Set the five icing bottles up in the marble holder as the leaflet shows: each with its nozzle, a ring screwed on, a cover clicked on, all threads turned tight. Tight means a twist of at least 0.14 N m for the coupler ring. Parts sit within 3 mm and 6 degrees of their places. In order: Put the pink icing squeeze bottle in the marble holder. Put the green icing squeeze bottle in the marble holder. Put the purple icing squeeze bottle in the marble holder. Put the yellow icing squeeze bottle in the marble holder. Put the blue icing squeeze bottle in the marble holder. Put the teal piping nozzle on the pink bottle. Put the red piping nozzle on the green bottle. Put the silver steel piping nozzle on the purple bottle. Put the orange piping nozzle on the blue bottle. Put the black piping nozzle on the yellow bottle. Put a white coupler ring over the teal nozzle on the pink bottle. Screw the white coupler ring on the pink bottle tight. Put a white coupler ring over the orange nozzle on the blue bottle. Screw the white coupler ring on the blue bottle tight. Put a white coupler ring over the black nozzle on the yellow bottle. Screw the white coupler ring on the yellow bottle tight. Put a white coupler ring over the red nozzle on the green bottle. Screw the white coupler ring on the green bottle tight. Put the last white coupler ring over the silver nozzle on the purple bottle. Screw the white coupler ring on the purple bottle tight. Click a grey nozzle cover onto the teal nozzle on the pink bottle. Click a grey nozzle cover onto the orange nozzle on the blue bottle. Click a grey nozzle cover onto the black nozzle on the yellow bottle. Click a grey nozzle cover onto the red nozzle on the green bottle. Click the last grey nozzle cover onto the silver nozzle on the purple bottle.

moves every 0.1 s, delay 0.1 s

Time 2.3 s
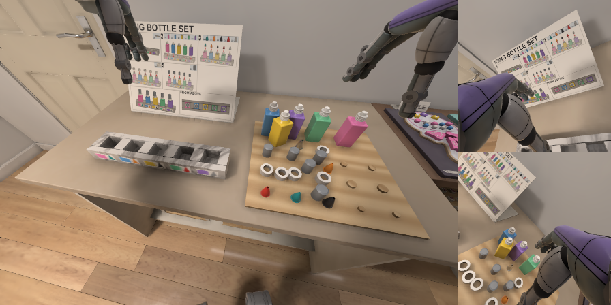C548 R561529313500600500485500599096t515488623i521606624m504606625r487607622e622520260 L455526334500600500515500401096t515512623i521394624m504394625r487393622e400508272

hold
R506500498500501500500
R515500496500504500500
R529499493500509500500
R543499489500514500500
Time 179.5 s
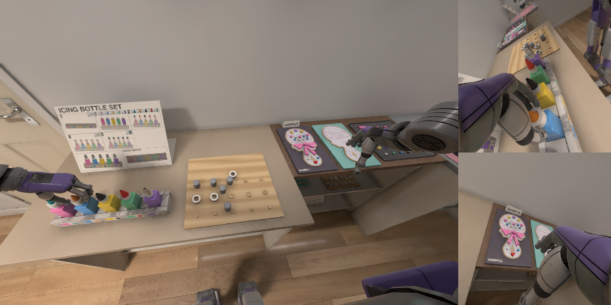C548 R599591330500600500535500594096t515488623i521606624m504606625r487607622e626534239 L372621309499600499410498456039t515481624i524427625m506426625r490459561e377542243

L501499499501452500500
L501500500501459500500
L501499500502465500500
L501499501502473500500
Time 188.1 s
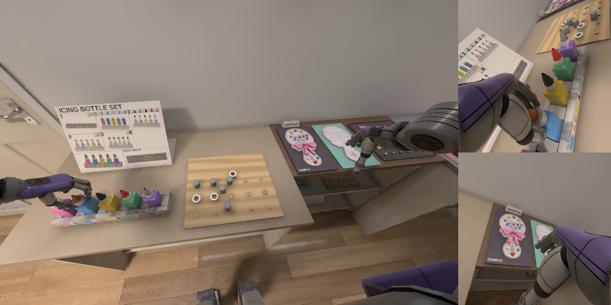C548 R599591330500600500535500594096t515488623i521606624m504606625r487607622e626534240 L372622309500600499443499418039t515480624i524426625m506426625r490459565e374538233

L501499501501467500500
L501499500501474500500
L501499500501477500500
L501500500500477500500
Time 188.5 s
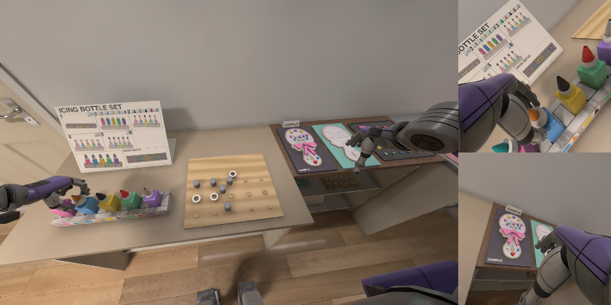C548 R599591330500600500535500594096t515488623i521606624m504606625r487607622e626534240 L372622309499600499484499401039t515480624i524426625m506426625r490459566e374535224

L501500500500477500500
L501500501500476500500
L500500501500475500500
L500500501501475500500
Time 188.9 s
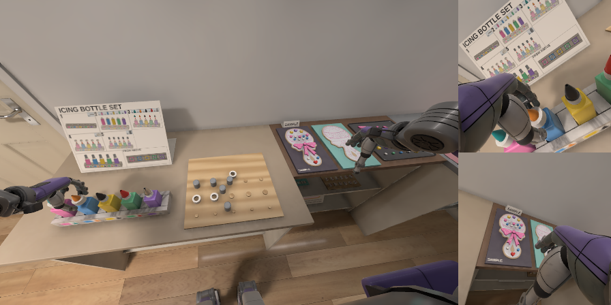C548 R599591330500600500535500594096t515488623i521606624m504606625r487607622e626534240 L373622309500600499518499402039t515480624i524426625m506426625r490459566e374534222

L500500500501473500500
L500500500500463500500
L500500501500451500500
L500500501500445500500e502509534
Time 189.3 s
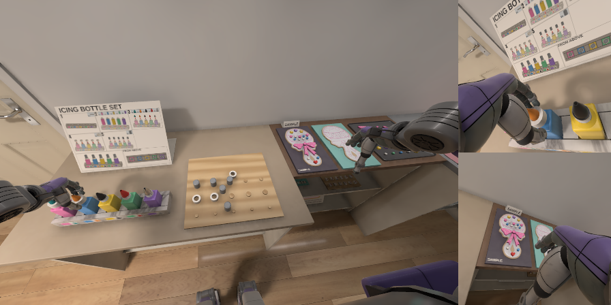C548 R599591330500600500535500594096t515488623i521606624m504606625r487607622e626534240 L373622309501600499560499420039t515480624i524426625m506426625r490459566e374535224

L499500501500444501500
L499499501499444501500
L501501499499442500500
L501501499499443500500
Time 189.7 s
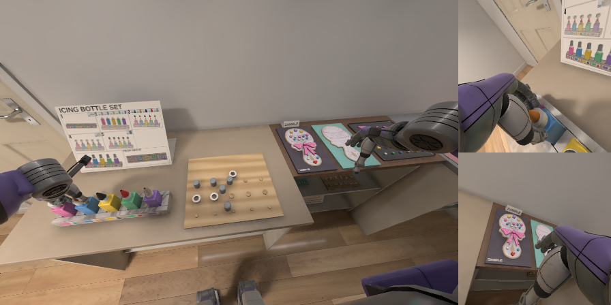C548 R599591330500600500535500594096t515488623i521606624m504606625r487607622e626534240 L372622310500600501599500487039t515480624i524426625m506426625r490459566e376539239

L501501499499443500500e514511542
L501500500499451500500
L501500500499461500500
L501500500499477499500
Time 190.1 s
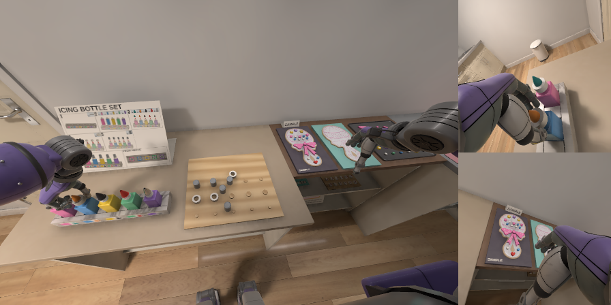C548 R599591330500600500535500594096t515488623i521606624m504606625r487607622e626534240 L372622309499600501582500557039t515480624i524426625m506426625r490459566e381544254

L500500500499491499500
L500500500
hold
hold
hold
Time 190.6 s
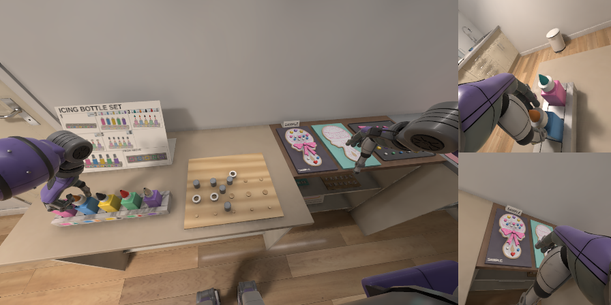C548 R599591330500600500535500594096t515488623i521606624m504606625r487607622e626534240 L373622309500600500573500568039t515480624i524426625m506426625r490459566e383545258

Lt500495500i500504500m500505500
hold
Lt500495500i500504500m500505500
Lt500496500i500504500m500505500
Lt500501500i500504500m500505500
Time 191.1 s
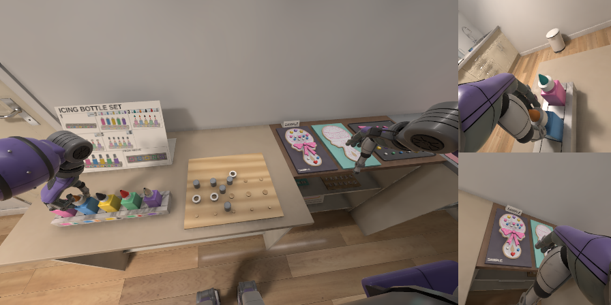C548 R599591330500600500535500594096t515488623i521606624m504606625r487607622e626534240 L373622309500600500573500568030t515476625i524431625m506432626r490459566e383545258

Li500504500m500501500
Lt501489497i499504499m500505498r500500499
L500500500t502474492i499509497m499510495r500500497
Lt503464486i498514495m499515493
Lt503467487i498515495r500500497
L500500500500505500500t503468488i498516495m500516493r500500497
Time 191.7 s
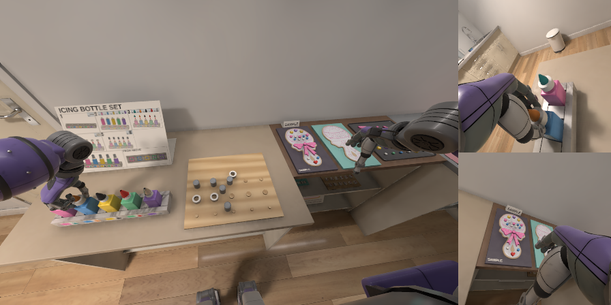C548 R599591330500600500535500594096t515488623i521606624m504606625r487607622e626534240 L373622309500600500573500568025t515473624i524432625m506434625r490459564e383545258

L500500500500516500500
L500500500500529500500r500500497
L499500500500543500500r500500497
L499500500500552500500e486486465
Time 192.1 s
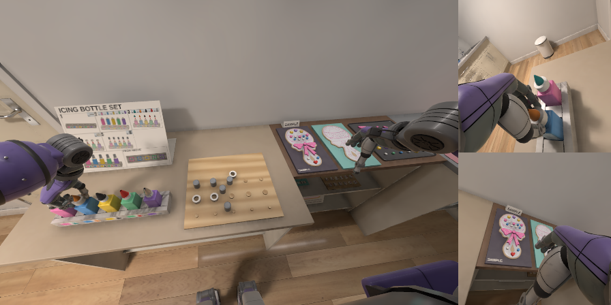C548 R599591330500600500535500594096t515488623i521606624m504606625r487607622e626534240 L373622309500600500586500551025t515473624i525433625m507434625r490459560e381544255

L500500499500556500500r500499497
L500500500501556500500
L500500500501557499500
L500500500500556499500r499499499
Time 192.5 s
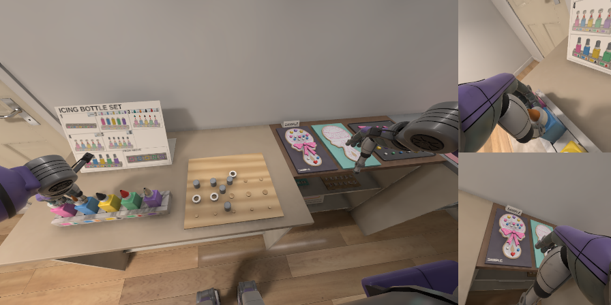C548 R599591330500600500535500594096t515488623i521606624m504606625r487607622e626534240 L372622309500600499597500477025t515473624i525433625m507434625r490458557e376539240

L500500499500556500500
L501500499501551500500
L501500499501539499500
L500500500500531499500
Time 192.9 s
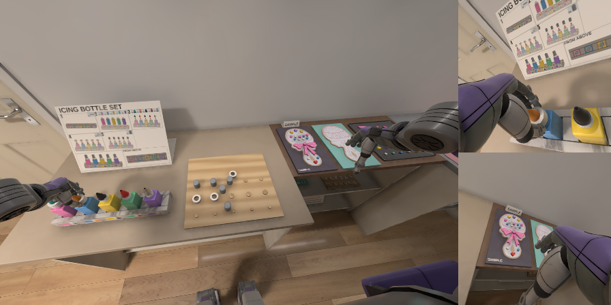C548 R599591330500600500535500594096t515488623i521606624m504606625r487607622e626534240 L373622309499600499552500415025t515473624i525433625m507434625r489457556e374535225

L499501500500527499500
L499500500500527499500
L499500500500525499500
L499500500500524500500
